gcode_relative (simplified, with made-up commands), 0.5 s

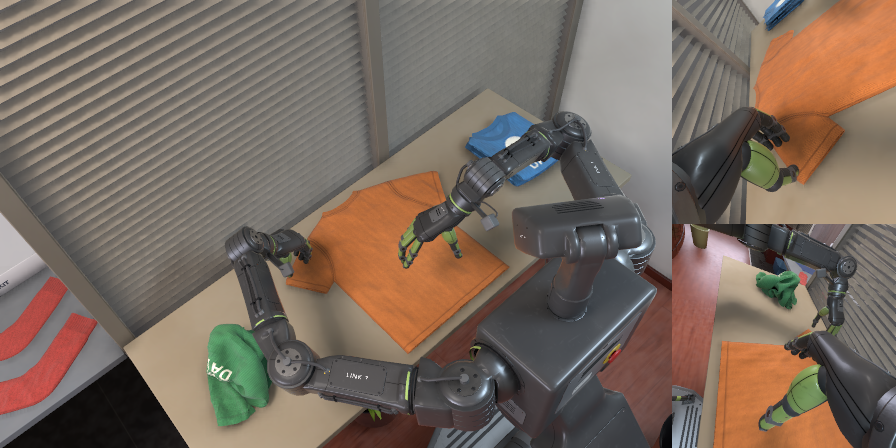R 328 17 148, -10 14 -99, 51 86 7, 96, tips 15 -12 123, 21 106 124, 4 106 125, -13 107 122, -28 104 102. L 584 220 48, 0 0 -100, -18 98 0, 36, tips 15 -21 124, 21 -73 125, 4 -73 125, -12 -74 122, -28 -75 109. Base. Camera -206 561 1290, 52 -31 -79, -63 -77 -12

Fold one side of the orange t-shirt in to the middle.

T1 G91 G1 X-33.7 Y31.1 Z-25.7 A-7.0 B-4.6 C9.7 S96.0
T2 G91 G1 X-0.1 Y0.3 Z0.0 A0.0 B0.0 C0.0 S36.8
